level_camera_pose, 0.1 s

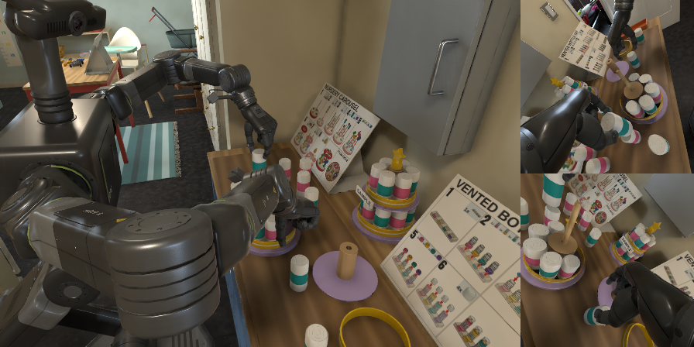R 65 527 575, 0 100 0, 67 0 74, 36, tips 15 12 124, 15 82 125, 7 43 74, -10 40 65, -21 39 59. L -12 458 849, 0 100 0, -73 0 68, 21, tips 15 -21 124, 16 -71 125, 6 -44 64, -10 -41 57, -21 -40 52. Base. Camera 675, -1 53 85, 100 2 0
R516632394500600500567500574036t500500500i500500500m500500500r500500500l500500500 L497615462500600500427500568021t500500500i500500500m500500500r500500500l500500500 B500500500

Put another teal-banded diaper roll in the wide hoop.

R520632385500600500566500575036t500499500l500500501 L504615452500600500439500579006t501487498i501513497m500499498
